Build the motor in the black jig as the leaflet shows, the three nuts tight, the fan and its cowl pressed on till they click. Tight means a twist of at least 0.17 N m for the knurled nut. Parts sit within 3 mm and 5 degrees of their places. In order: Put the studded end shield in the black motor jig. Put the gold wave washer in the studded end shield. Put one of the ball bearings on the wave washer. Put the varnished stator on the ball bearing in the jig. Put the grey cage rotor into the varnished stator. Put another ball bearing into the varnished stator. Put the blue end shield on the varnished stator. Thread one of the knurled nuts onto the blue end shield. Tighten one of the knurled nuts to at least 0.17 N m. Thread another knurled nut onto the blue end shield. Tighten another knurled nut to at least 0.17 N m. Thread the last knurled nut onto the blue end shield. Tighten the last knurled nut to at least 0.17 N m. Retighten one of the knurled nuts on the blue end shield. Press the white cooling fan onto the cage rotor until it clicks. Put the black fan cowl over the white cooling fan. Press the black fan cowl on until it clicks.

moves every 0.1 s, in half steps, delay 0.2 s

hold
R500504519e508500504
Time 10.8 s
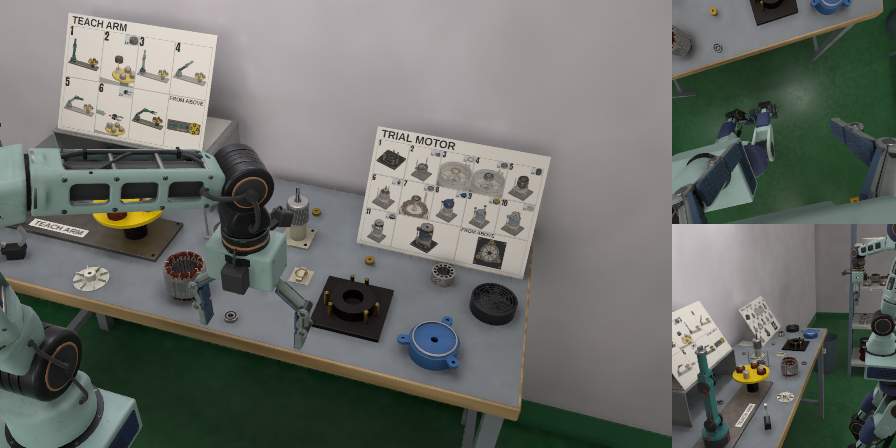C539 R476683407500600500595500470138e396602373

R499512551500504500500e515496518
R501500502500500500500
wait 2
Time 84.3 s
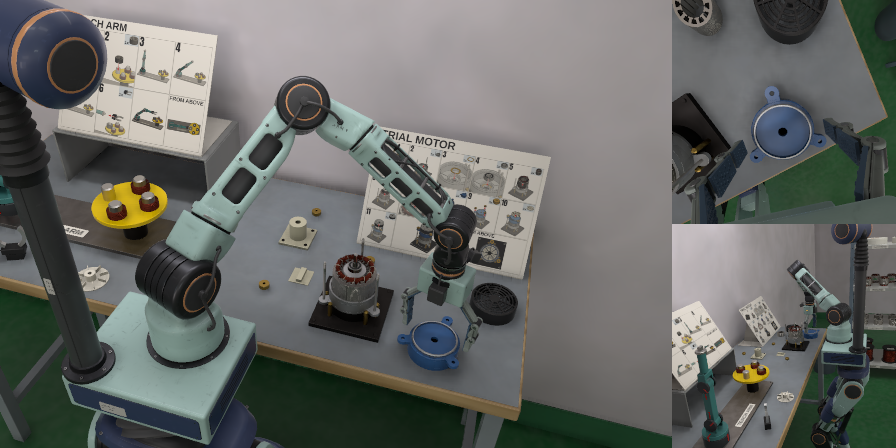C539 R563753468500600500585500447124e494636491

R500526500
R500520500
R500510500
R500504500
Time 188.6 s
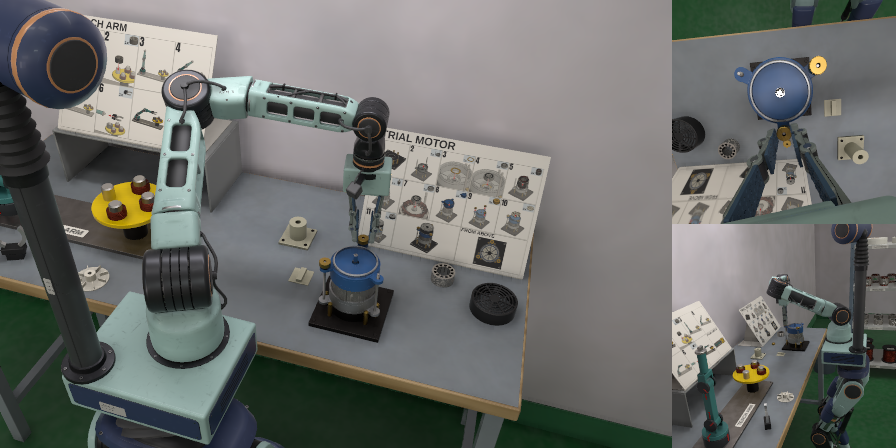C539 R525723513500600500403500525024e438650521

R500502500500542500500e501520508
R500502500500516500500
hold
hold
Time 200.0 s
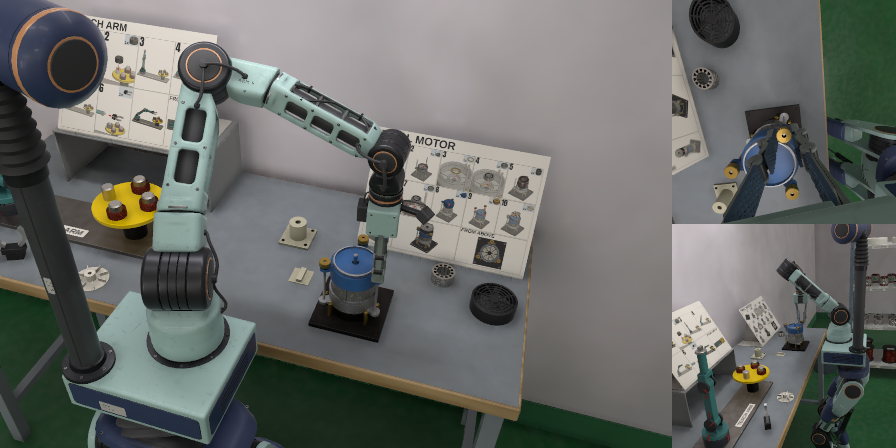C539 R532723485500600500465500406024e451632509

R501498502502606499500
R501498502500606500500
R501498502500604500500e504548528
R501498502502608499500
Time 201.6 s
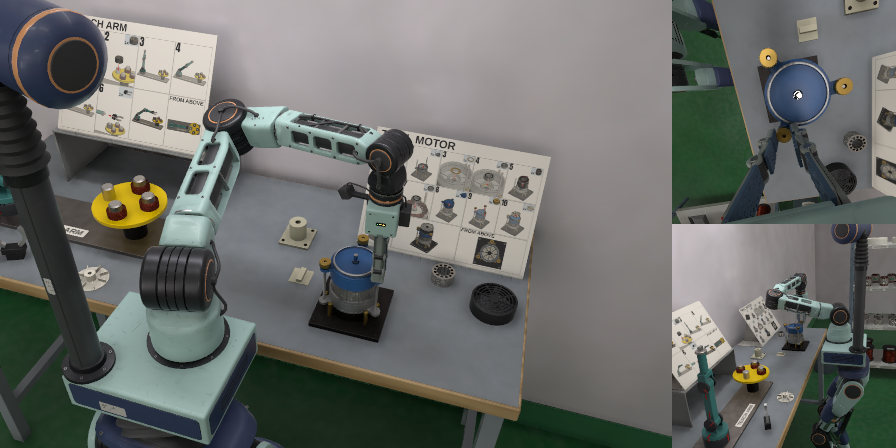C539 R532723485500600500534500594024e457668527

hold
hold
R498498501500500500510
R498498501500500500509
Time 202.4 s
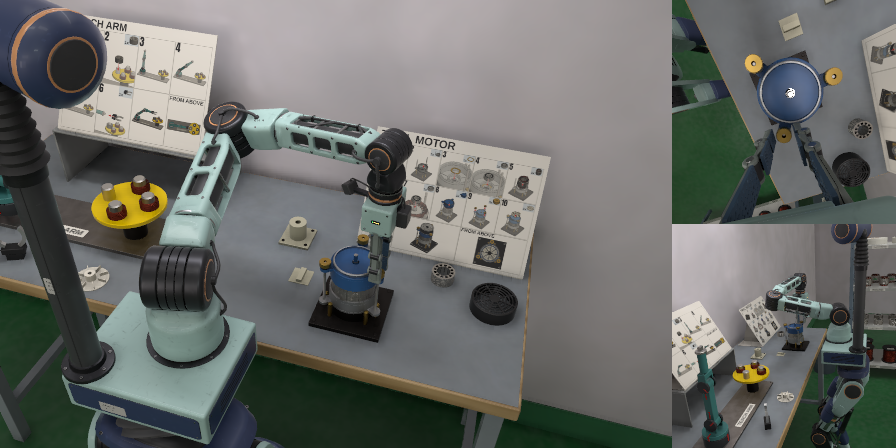C539 R532723485500600500538500593033e456668527

R500500500500412500500e492472494
R499500498500394500500
R499500498498388501500e488460490
R500500500497388499500
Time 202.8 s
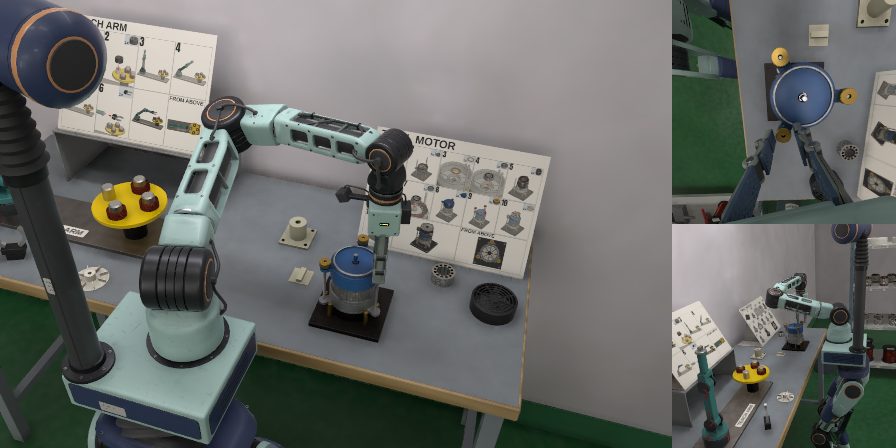C539 R532723485500600500485500599033e455662525

R500500500497390499500e488458485
R500498500500388500500e490458484
R500498500500390500500
R500500500498390501500e491458482
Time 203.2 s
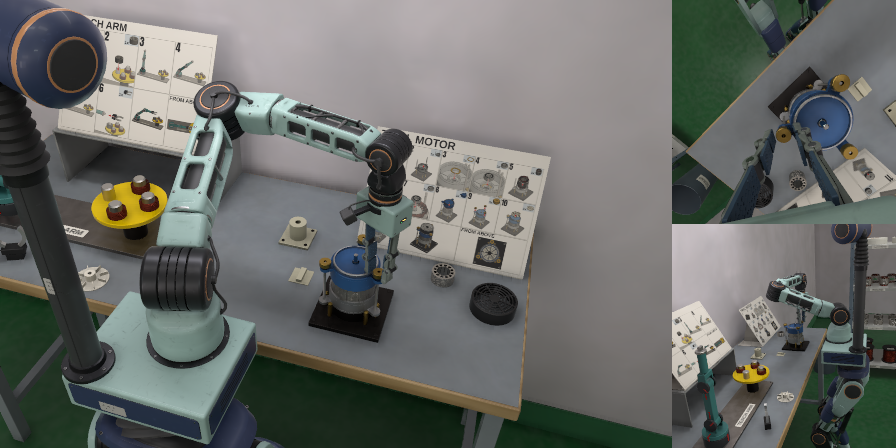C539 R532723485500600500416500554033e453653522

R500500500497388499500
R500500500498390501500e491454476
R499498498500390500500
R500500500500388500500e496452470
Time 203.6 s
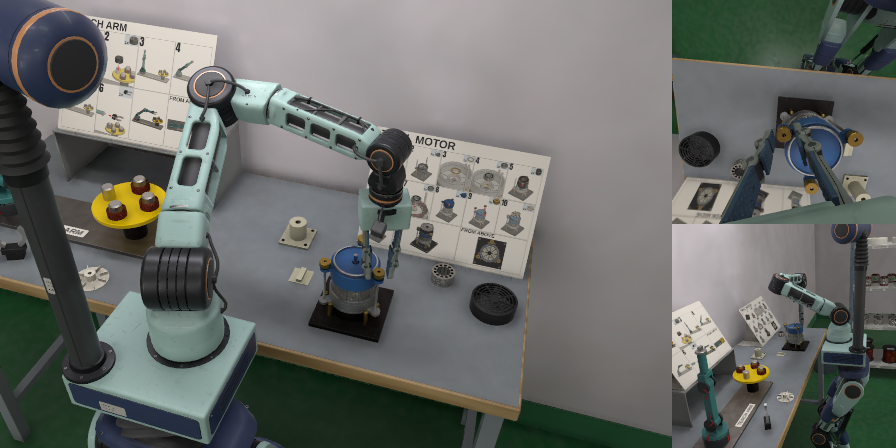C539 R532723485500600500407500465033e451643517

R498500501500390500500
R500500500498388501500e498452465
R500498500498386501500
R500500500500388500500e500452458
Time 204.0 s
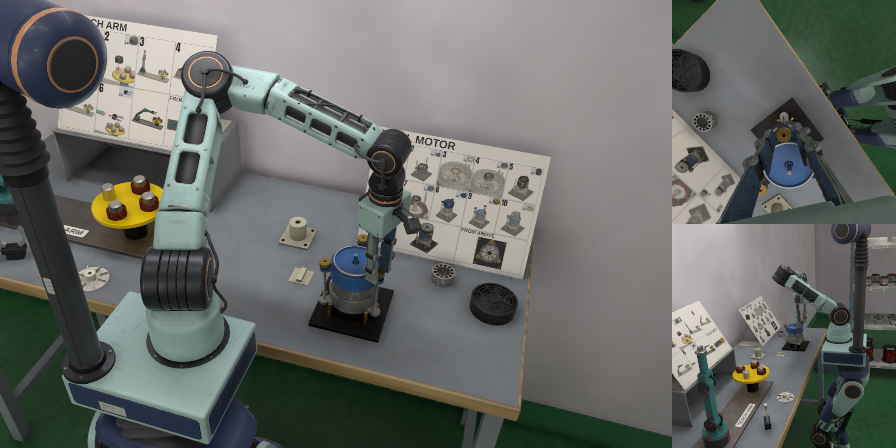C539 R532723485500600500464500407033e451632509

R500500500500390500500
R500500500499390498500
R500500500499388498500e505456447
R499500498498390501500
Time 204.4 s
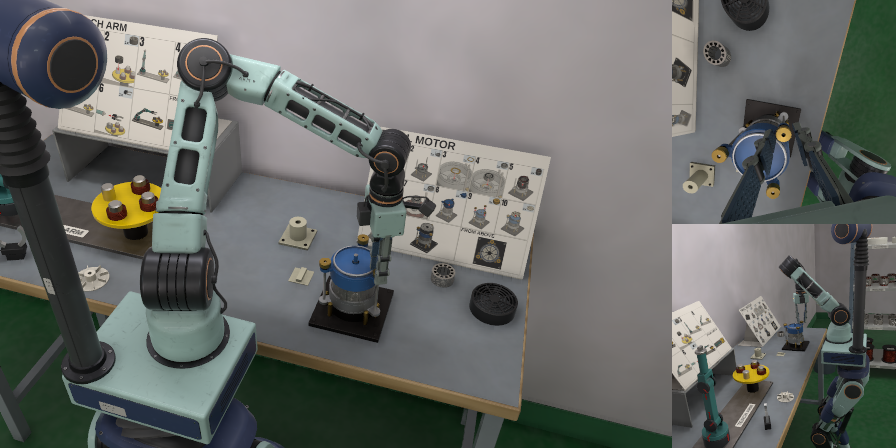C539 R532723485500600500536500407033e451621499

R500500500498390501500e512464449
R503498501500388500500
R500500500500388500500e513468447
R500500500500388500500
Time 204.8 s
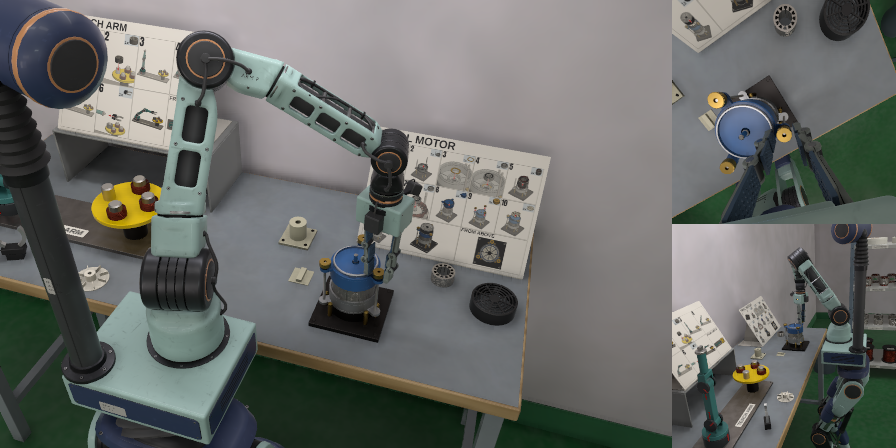C539 R532723485500600500593500464033e454613487

R498500501500388500500e511478454
R500498500499388498500
R500500500499390498500
R500500500500390500500e513486466
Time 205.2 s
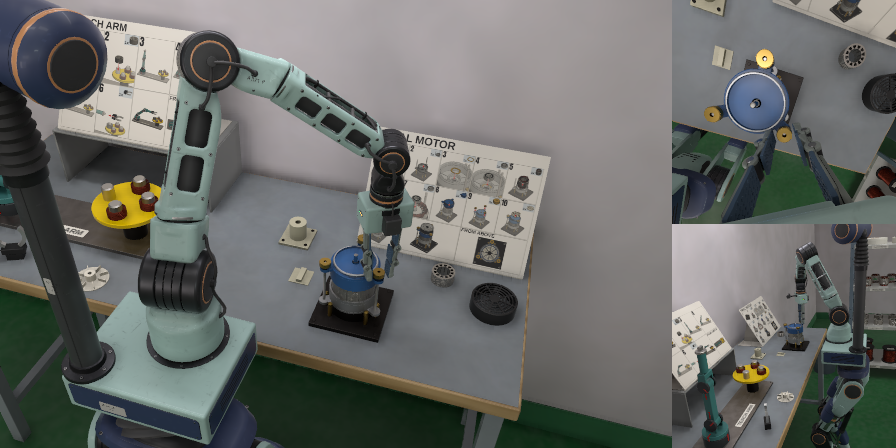C539 R532723485500600500584500555033e457608477

R500500500500398500500
R501500502500436500500
R500500500500476500500
hold
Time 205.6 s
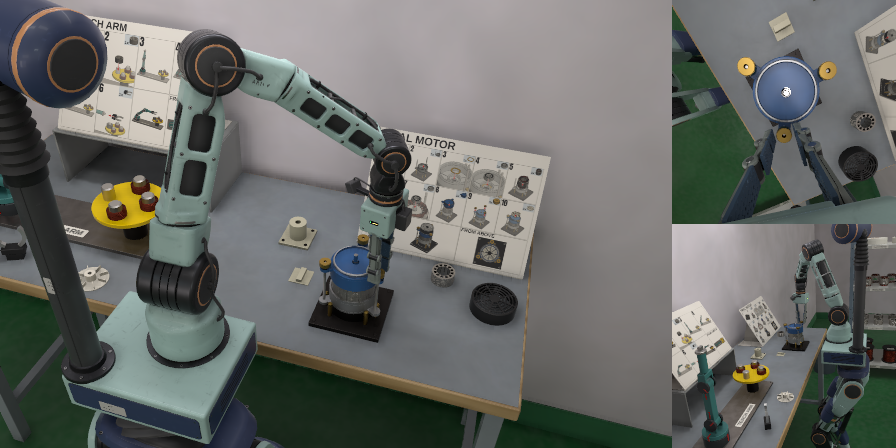C539 R532723485500600500540500592033e459606470

hold
R500500500500502500481
hold
hold
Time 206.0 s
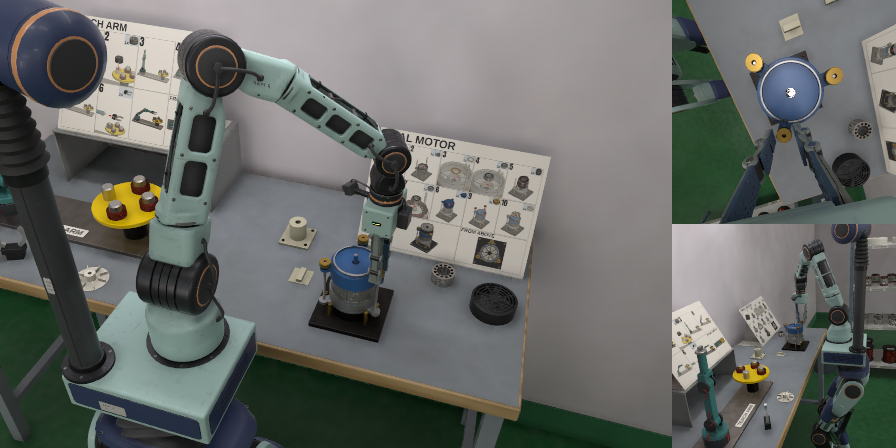C539 R532723485500600500538500592032e459606470

hold
hold
hold
R500500500500506500500
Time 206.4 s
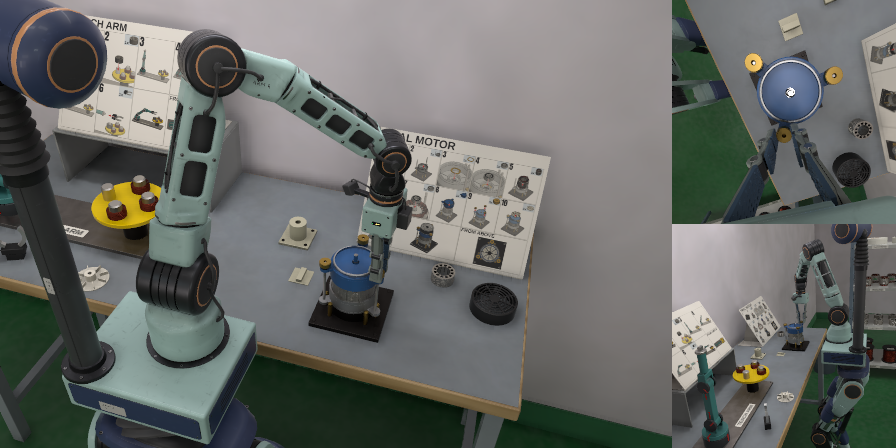C539 R532723485500600500539500592024e459606470

R500500500500546500500
R500500500500588500500e489510527
R500500500500608500500
R500500500500610500500e487514541
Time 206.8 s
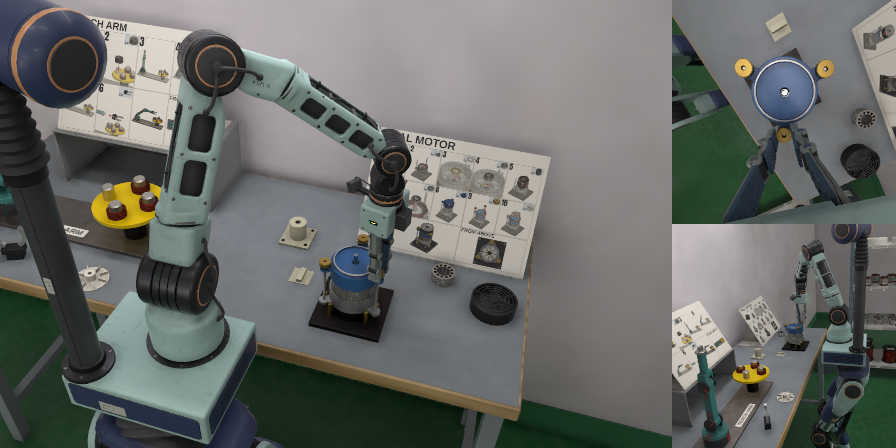C539 R532723485500600500574500568024e458607473

R499500498500614500500
R499500498500612500500e485522548
R499498498500610500500
R499498498500612500500e484532557
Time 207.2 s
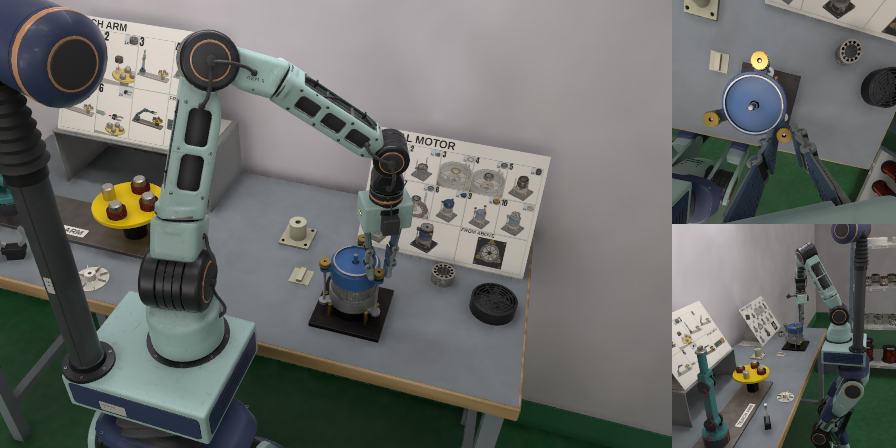C539 R532723485500600500600500500024e455610482

R499498498500612500500
R499498498500612500500
R497498499500610500500e489542557
R497498499500610500500
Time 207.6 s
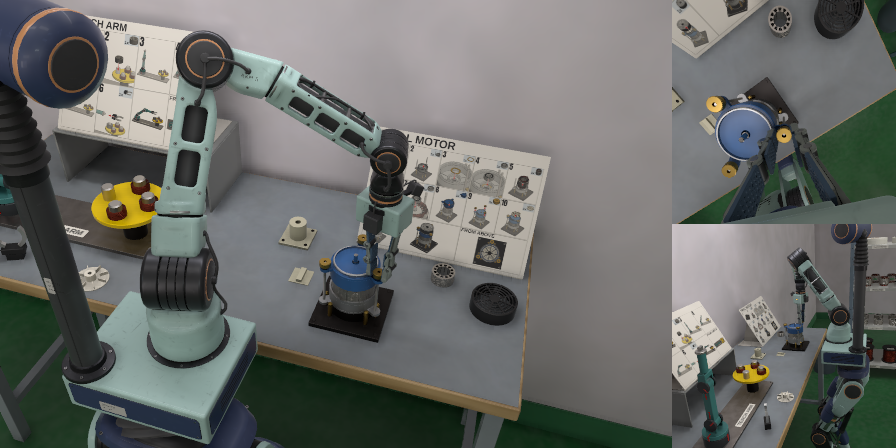C539 R532723485500600500567500426024e452617493

R497498499501612502500e494550555
R497498499501612502500
R498498501500614500500e497552550
R498498501500614500500
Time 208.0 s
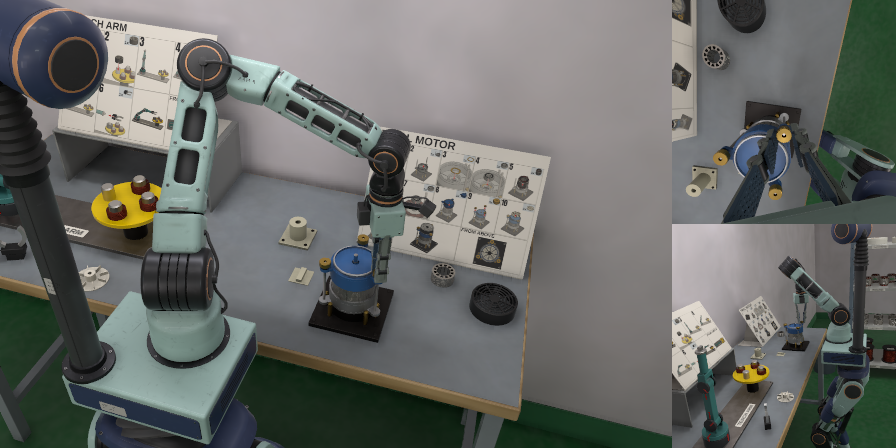C539 R532723485500600500480500402024e451627505

R498498501500612500500e500554542
R498498501502612499500
R498498501502612499500e504552535
R498498501502612499500
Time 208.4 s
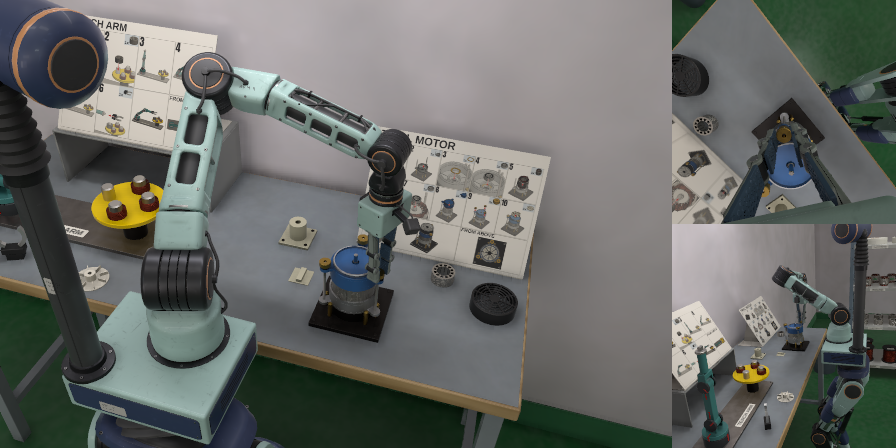C539 R532723485500600500419500441024e451638514

R498496501500610500500e506550528
R498496501500610500500
R500496500502614499500e508548523
R500496500502610499500
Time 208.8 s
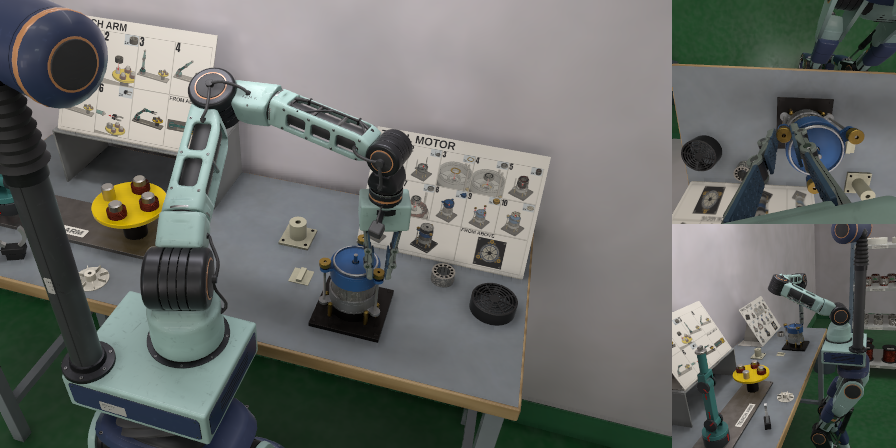C539 R532723485500600500402500521024e452649520

R501496502500610500500e510544516
R501496502500610500500
R501496502502610499500e511542513
R501496502502610499500
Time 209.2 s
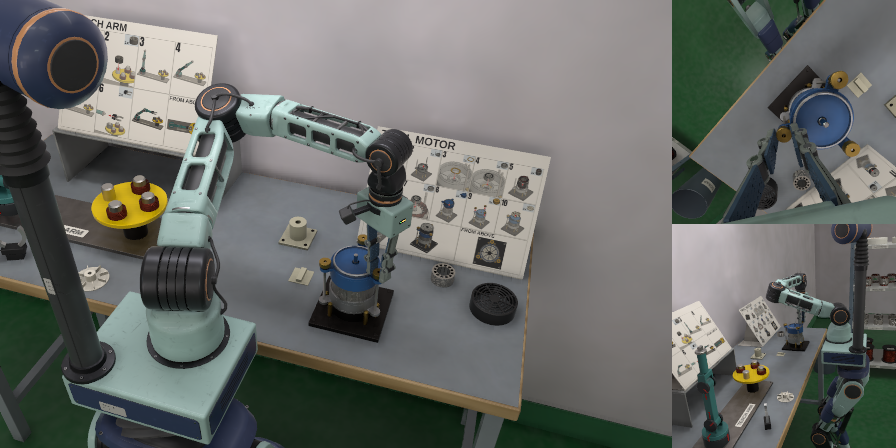C539 R532724485500600499450500587024e454659524

R501496502502612499500e512540510
R500496500502604499500
R500496500502566499500
hold
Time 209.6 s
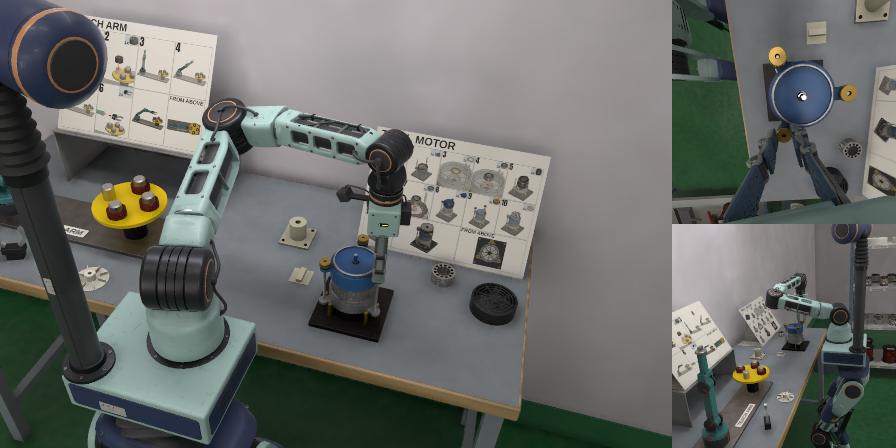C539 R532724485500600500529500596024e456668526

hold
R500496500500500500500
hold
R500496500500500500510
hold
